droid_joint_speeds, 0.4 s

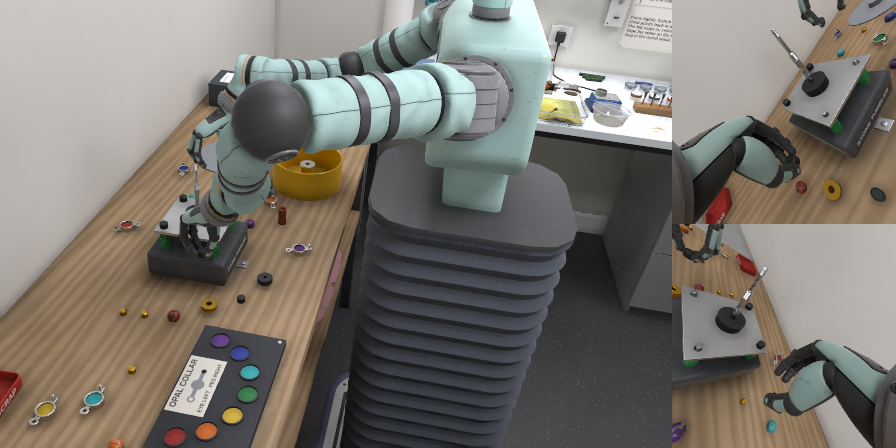R joints 47 27 -44 94 61 -82 46, 514 -37 158, 0 0 -100, 83 57 0, 25, tips 13 21 104, 20 57 105, 5 58 105. L joints 87 66 -120 117 30 -41 109, 442 226 126, 0 0 -100, -95 30 0, 8, tips 13 -28 104, 21 -50 105, 5 -48 105. Torso joints 342. Base. Camera 99 1081 822, 10 -82 -57, -98 -17 7

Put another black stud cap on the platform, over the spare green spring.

[-0.01, 0.00, 0.00, -0.01, -0.01, 0.01, -0.01, 0.69, 0.000, 0.000, 0.000, 0.000, 0.000, 0.000, 0.000, 0.000, 0.000, 0.19, -0.57, 0.07, 0.04, 0.21, -0.24, 0.09, 1.00, 0.000, 0.000, 0.000, 0.000, 0.000, 0.000, 0.000, 0.000, 0.000, 0.004, 0.000, 0.000, 0.000]
